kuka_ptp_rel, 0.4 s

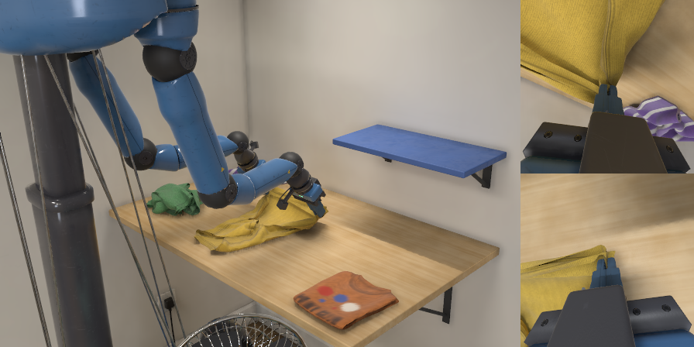R joints -11 13 78 -7 -58 13, 632 -130 60, 55 0 -84, 0 -100 0, 4. L joints -12 15 77 -7 -63 -146, 631 121 65, 50 0 -87, -31 94 -18, 3. Torso joints 719. Base. Camera -616 -1298 815, 61 71 -34, 75 -66 -4

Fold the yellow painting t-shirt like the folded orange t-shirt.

R: PTP_REL {A1 -0.41, A2 -0.51, A3 -4.11, A4 -1.46, A5 6.23, A6 2.04}
R: GRIP(1.1)
L: PTP_REL {A1 -0.36, A2 -1.10, A3 -3.90, A4 -1.40, A5 7.71, A6 1.17}
L: GRIP(0.1)
